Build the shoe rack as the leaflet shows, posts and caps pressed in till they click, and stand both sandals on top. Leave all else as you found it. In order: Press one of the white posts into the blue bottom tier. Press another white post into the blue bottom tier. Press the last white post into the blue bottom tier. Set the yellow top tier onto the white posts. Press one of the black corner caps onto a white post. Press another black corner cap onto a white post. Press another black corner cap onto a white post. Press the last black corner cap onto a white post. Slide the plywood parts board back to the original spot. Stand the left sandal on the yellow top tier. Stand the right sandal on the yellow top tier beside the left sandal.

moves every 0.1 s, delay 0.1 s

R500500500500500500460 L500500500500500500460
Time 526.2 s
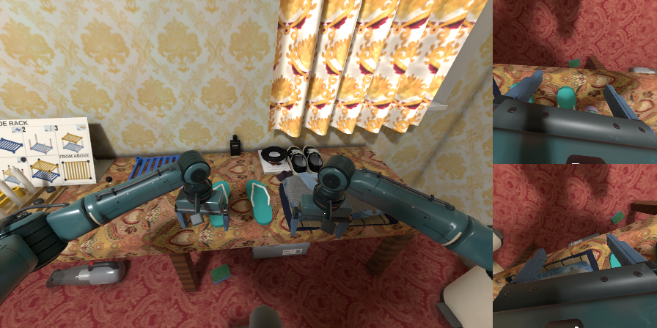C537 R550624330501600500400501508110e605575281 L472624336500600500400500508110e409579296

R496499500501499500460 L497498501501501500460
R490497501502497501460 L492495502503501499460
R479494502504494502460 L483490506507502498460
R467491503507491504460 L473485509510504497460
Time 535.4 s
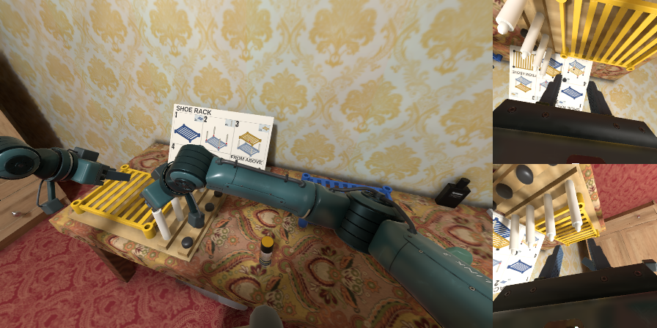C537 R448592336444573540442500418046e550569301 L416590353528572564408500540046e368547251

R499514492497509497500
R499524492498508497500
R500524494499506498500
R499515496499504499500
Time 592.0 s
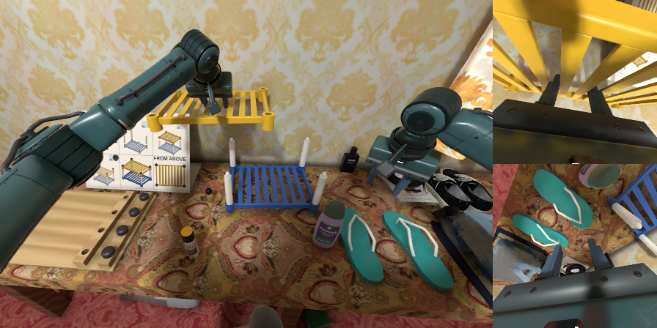C537 R586587338516597520422500563046e623555271 L478557398501574567400500501048e431547313

B501466501
B501464501
B500463500
B500462500
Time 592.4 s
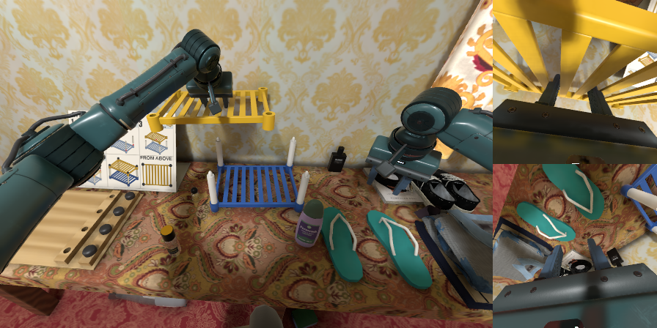C537 R586587338516597520422500563046e624555271 L478557398500574567400500500048e431546313

B500462500
B500464501
B500467500
R500500500 B501470500
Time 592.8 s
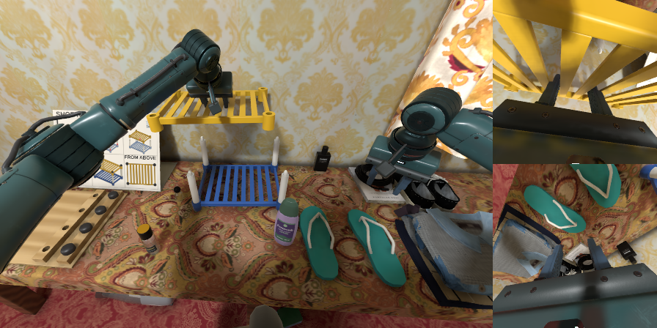C537 R586587338516597520422500563046e623555271 L478557398500574567400500500048e431546313

B501474500
B500479501
B500484500
B500489500
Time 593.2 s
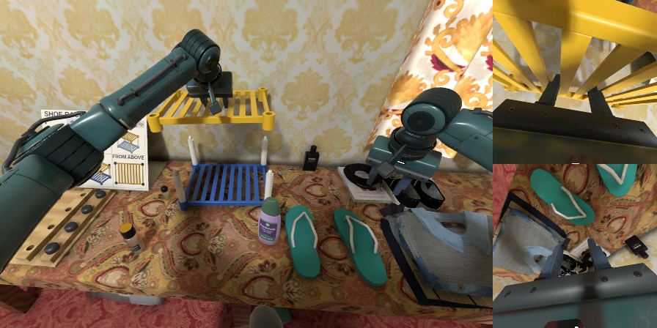C537 R586587338516597520422500563046e622555271 L478557398500574567400500500048e430546313

B500494500
hold
hold
hold
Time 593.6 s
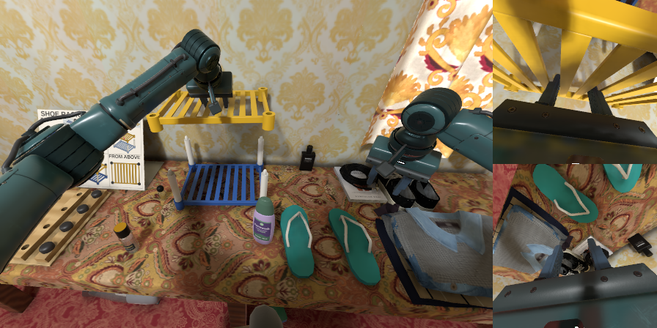C537 R586587338516597520422500563046e622555272 L478557398500574567400500500048e429546313

hold
L500504500
L500510500
L501521500
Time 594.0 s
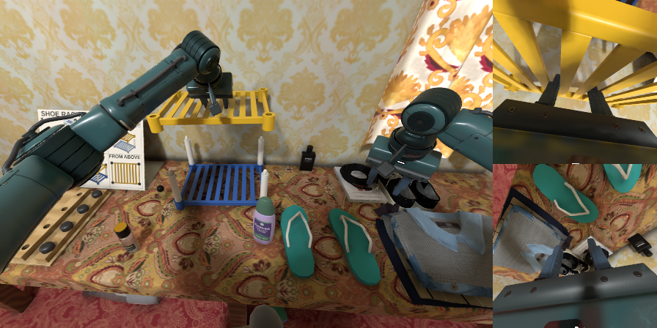C537 R586587338516597520422500563046e622555272 L478559398500574567400500500048e429548313

L501530500
L501540500
L501544500500501500500
L502543499
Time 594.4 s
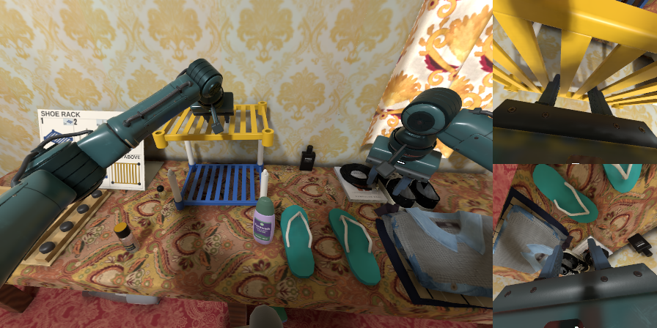C537 R586587338516597520422500563046e622555272 L479575398500574567400500500048e427556311

L501536500
L501524500
L501515500
L500506499e498499500
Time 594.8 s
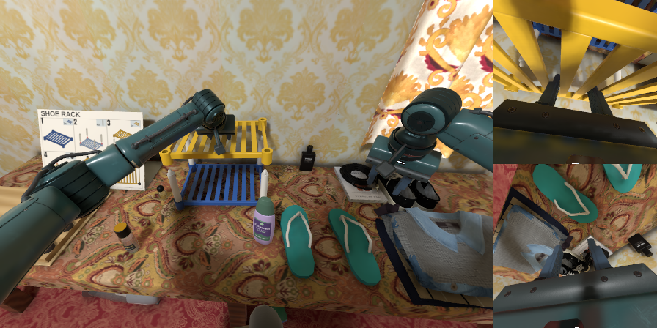C537 R586587338516597520422500563046e622555272 L479586398501574567400500501048e427562310

hold
hold
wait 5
L499499500
hold
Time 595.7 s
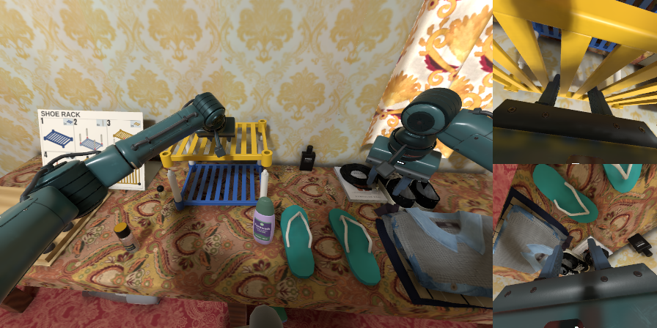C537 R586587338516597520422500563046e622555272 L479587398501574567400500501048e426562310

hold
hold
L500505499500500501500
L500511499
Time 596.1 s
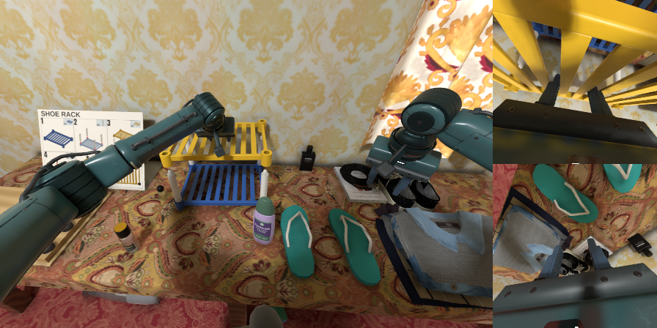C537 R586587338516597520422500563046e622555272 L479587398500574567400500501048e426562310

L500514499500501501500
L500512499
L500511499
L500511500
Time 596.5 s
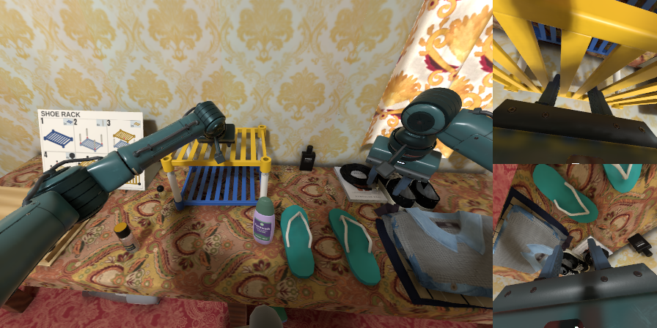C537 R586587338516597520422500563046e622555272 L479593398500574567400499501048e426565309

L500510500
L500509499500500501500
L500505499
hold
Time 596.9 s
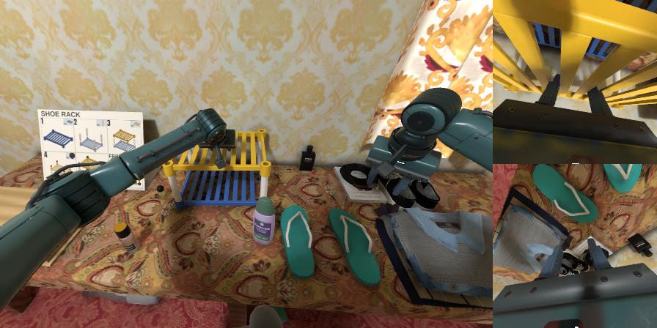C537 R586587338516597520422500563046e622555272 L479596398500574567400499501048e426566309

hold
L500501500
L500502500500500500510
L500501500500500500506
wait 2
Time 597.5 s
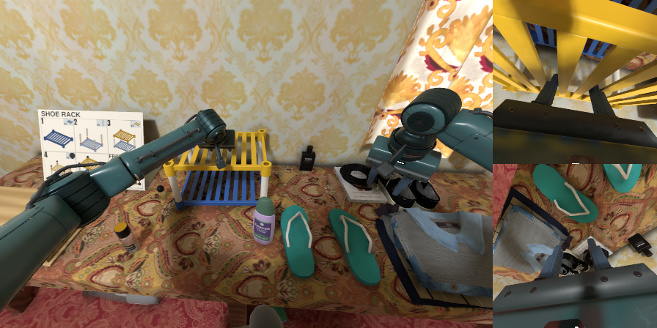C537 R586587338516597520422500563046e622555272 L479596398500574567400499501053e426566309

R499500500500500500506
R493499500501498500500 L500495498
R484498501501496500500 L500488494
R470495502503493500500 L497476488
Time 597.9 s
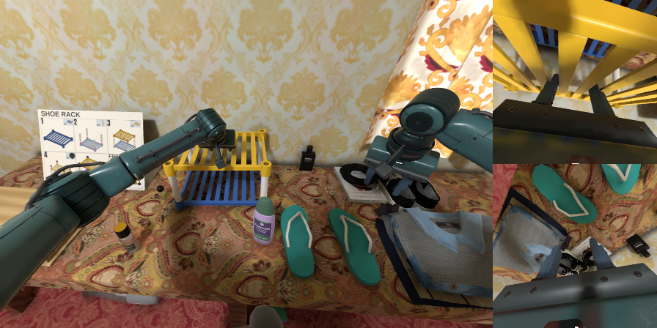C537 R583587338516596521420500560052e621556273 L479594397500574567400499501054e425566309

R458493502504491499500 L491471481
R448492502505489499500e482495523 L477477475500497500500
R444492503505487500500e479490525 L463488472499494500500
R441491503505487500500e476492526 L454497471499493500500
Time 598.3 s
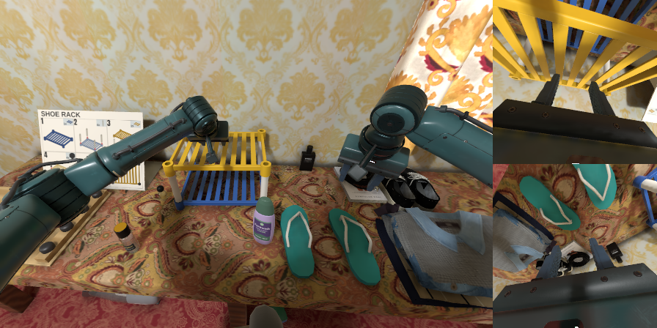C537 R563584340513595530412497547052e614554282 L470585387497574567400499497054e415564305

R441491503505487500500e471496527 L452500470499493500500
R441492503506487499500e467497527 L452501470499493500500
R441492503506486499500e466496525 L452501470499493500500
R441491502505486500500 L451501471499493500500
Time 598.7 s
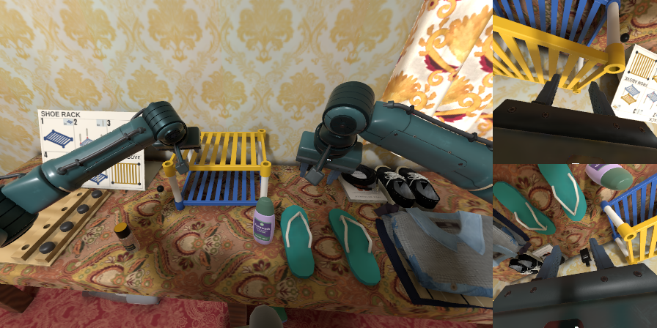C537 R538580341507592539404495529052e600552293 L451585374491575566401499488054e398564295

R441491502505487500500 L451501471499493500500e461492466
R441492503506487500500 L451502470499493499500
R441494502506486500500 L452504470499494500500
R442501502506486500500 L453508471499494500500
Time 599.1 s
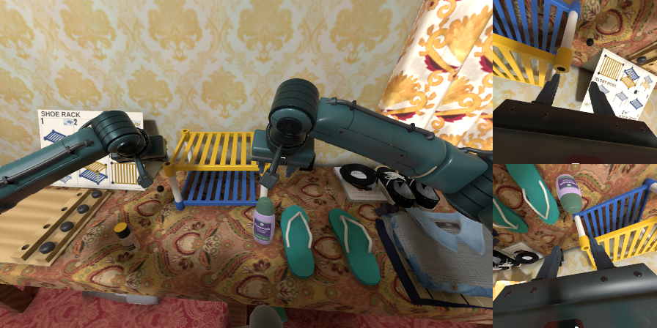C537 R513577342499588547401494510052e583550301 L431586362485575564402499478054e382561280

R442509503506485500500 L453511471500493500500
R447522503506484500500e469508506 L454515471500493500500
R453532503507484500500e474514503 L455518472499493500500
R460542503507485500500e480525499 L456521473499493500500
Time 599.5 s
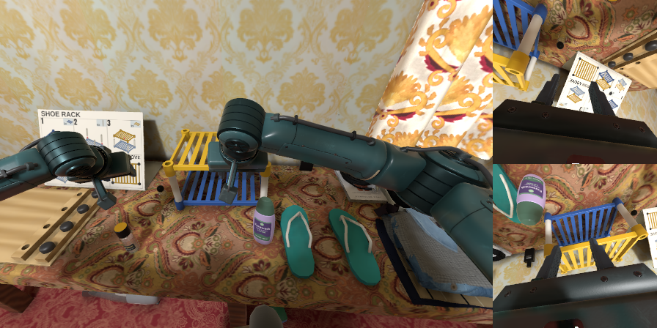C537 R491585343489584553401495487052e569553304 L411591350479575562405499469054e371554261

R466547503506486500500 L457523473499493500500
R470550503506487500500 L458524473500494500500
R472551503506487500500 L457525473500494500500
R473549502505487500500 L457525472499494500500
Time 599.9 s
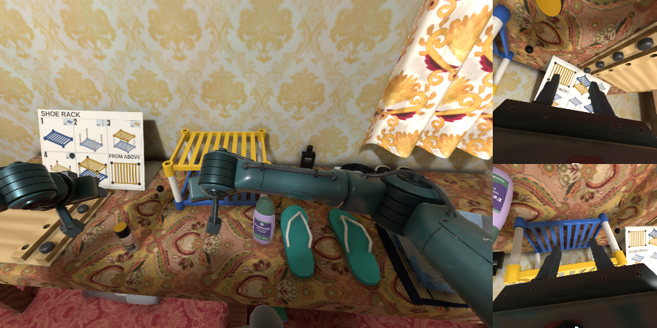C537 R477605345479579557405498467052e562565303 L394601338474576560408499460054e367542245

R477543502504489500500 L457525472499493500500
R483532501503492500500 L457524473500493500500
R490521500502495500500e494507497 L458524473500494500500
R496510500 L462522475499495499500e502488487
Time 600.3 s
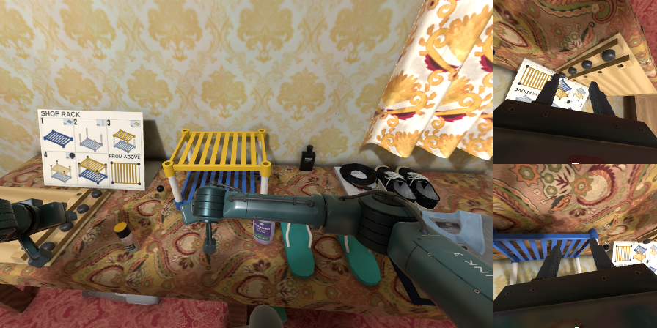C537 R469619345472577557410500456052e558571300 L376612327468576557412500452054e368532237

L466520478499495499500
L475514484500496500500
L485509489
L493504495500499500500
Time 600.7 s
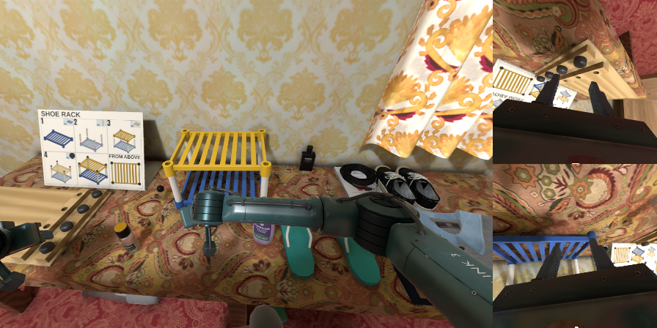C537 R469620345471577557410500455052e558571300 L365618320466576555415500447054e368530234

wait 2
L500500500
L500501501
L499505502
L498511505
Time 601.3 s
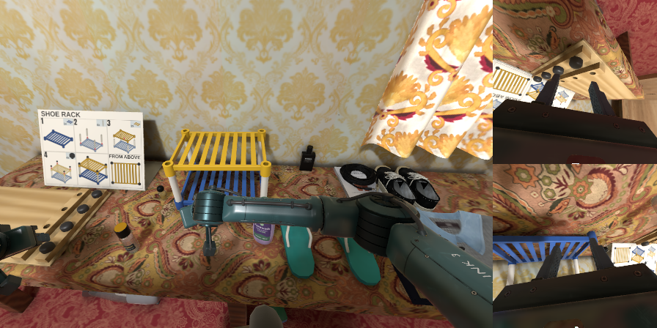C537 R469620345471577557410500456052e558571300 L364619320466576555415500447054e368530234

L496518508499499500500
L495523510
L494523511
L494521510
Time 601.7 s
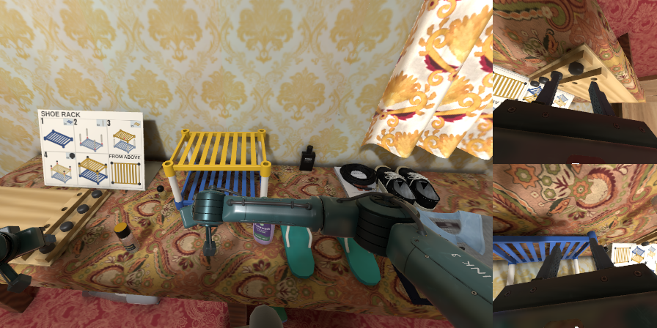C537 R469620345471577557410500456052e558571300 L363627323465577554416500446054e367537239

L495516509
L496512507
L498506504
hold
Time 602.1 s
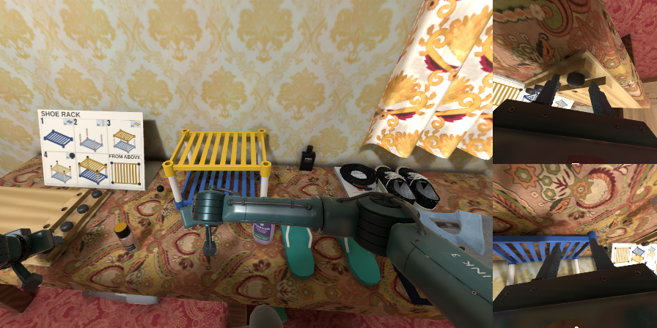C537 R469620345471577557410500456052e558571300 L360633327465577554416500446054e367541243

hold
L500500500500500501460
L500500500500500500460
L500500500500500500460
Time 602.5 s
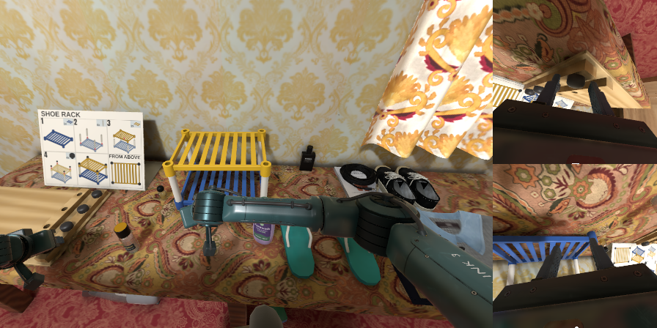C537 R469620345471577557410500456052e558571300 L360633327465577554416499446043e367541243

L500500500500500500460
L500500500500500500466
hold
hold
hold
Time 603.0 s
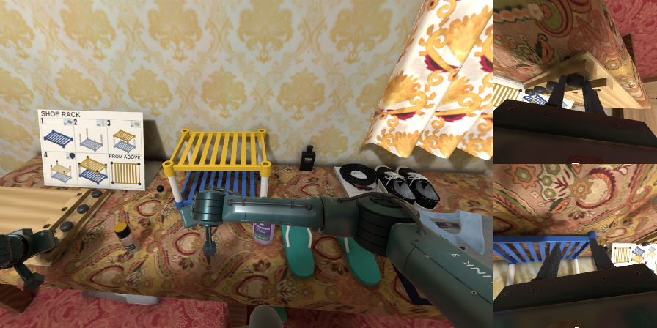C537 R469620345471577557410500456052e558571300 L361633327465577554416500446030e367541243

R500494500 L500494500
R500486500501499500500 L500485500
R500474501 L503471504
R500467501 L509462509500502500500
R499470500 L521462519500505500500
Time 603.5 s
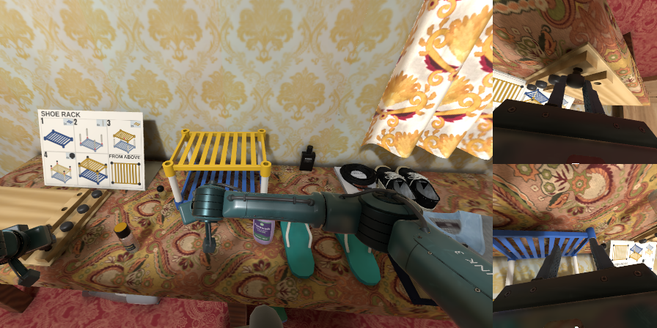C537 R469612345471576558411500455052e558567302 L361625328465577554416499446030e367537240

R499480500e500487504 L532467529500507500500
R500491500 L539471535500509500500
L539472536501509500500
R500500500 L539473536501509500500
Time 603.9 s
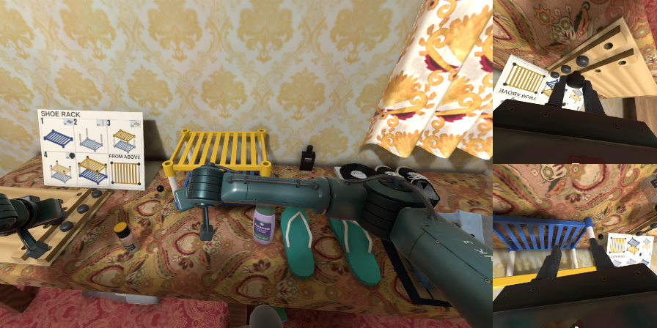C537 R469605345471576558411500455052e558564303 L375611340471577557410499456030e367541244

L539474536500508499500
L539473535500508499500
L540473535500509500500
L540473535501509500500
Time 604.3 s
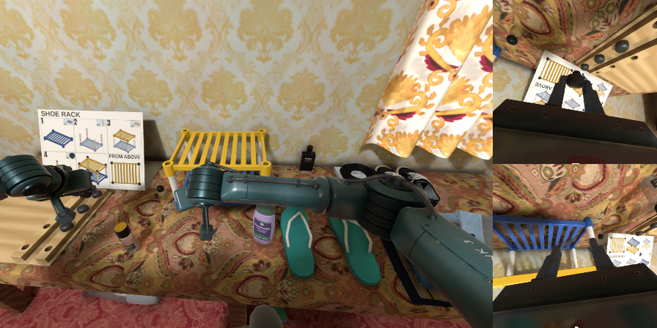C537 R468605345471576558411500455052e558564303 L391599354479577560405500467030e370551256

L539473535501509500500e515516538
L539472535500509500500e518512540
L540473535500509500500e521509541
L540473535500508500500
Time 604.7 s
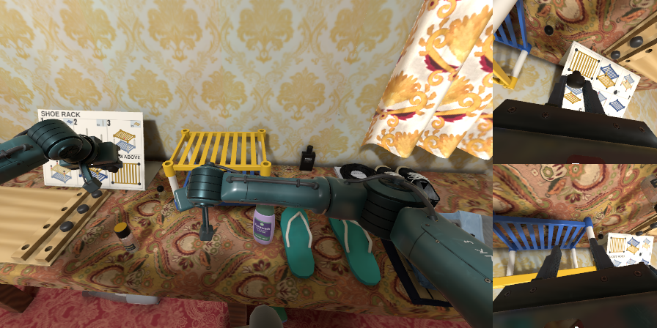C537 R468605345471576558411500455052e558564303 L407588369487577563402500480030e377557273

L540473535501508500500
L540473534501509500500
L539473534501509500500
L539472534500509500500
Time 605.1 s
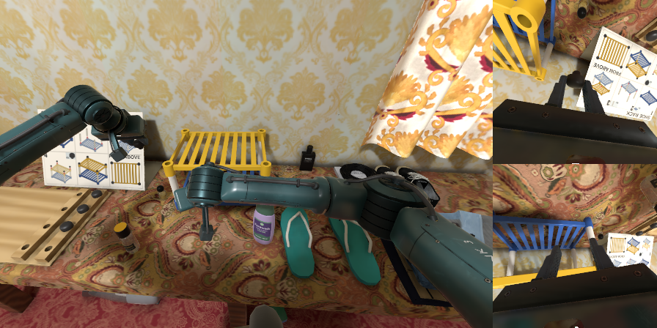C537 R468605345471576558411500455052e558564303 L424577384495576564400500493030e390557290

L539473534500508500500
L537475532501508500500
L532478528501507500500
L523483521501505500500
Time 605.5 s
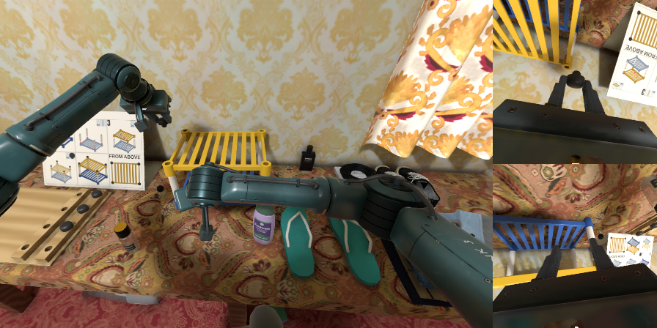C537 R468605345471576558411500455052e558564303 L440566397503577564400500505030e405552303

L515489513501503500500
L507495506
hold
L500500500500500500500
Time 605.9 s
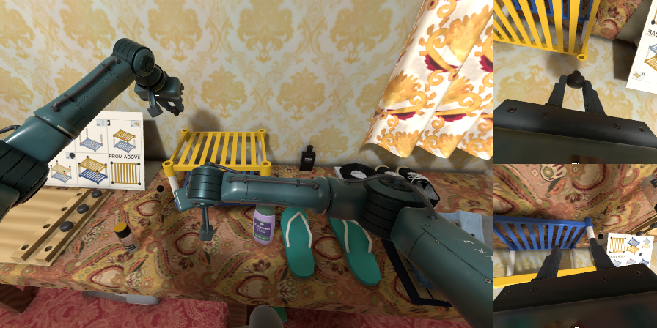C537 R468605345471576558411500455052e558564303 L445561402506576565400500509030e410550306

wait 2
B500504502
B501510505
B501517509
B502523512
